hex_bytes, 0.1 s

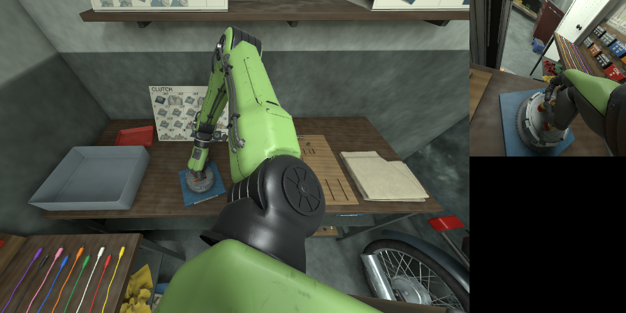R -139 593 362, 0 100 -2, -39 -2 -92, 0, tips 13 36 106, 23 55 108, 6 45 70, -10 42 63. Base. Head -66 52. Camera 690, 0 79 61, 100 0 0

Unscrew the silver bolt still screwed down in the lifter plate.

800800800800800800FFF7E97ED7FE8238217FE800800800800800800800800800800800
